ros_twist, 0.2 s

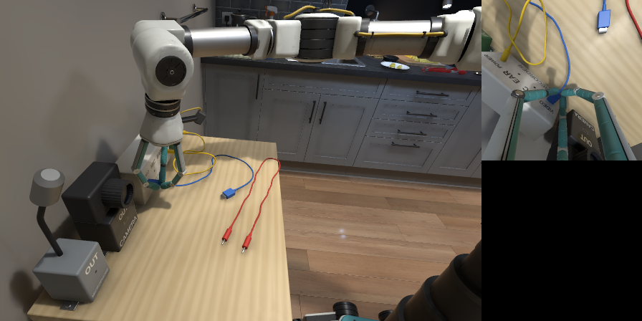R 707 -77 53, 17 -9 -98, -26 96 -13, 7, tips 0 -13 199, 4 3 198, -8 8 198. Camera 480 337 445, 9 -81 -58, -99 -15 6

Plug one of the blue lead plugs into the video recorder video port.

twist: {linear: {x: 0.001, y: 0.002, z: 0.000}, angular: {x: 0.00, y: 0.00, z: 0.00}}
gripper: {position: 0.023}
thumb: {thumb_x: 0.000, thumb_y: -0.012, thumb_z: 0.002}
index: {index_x: 0.019, index_y: 0.011, index_z: 0.003}
middle: {middle_x: -0.011, middle_y: 0.005, middle_z: 0.002}
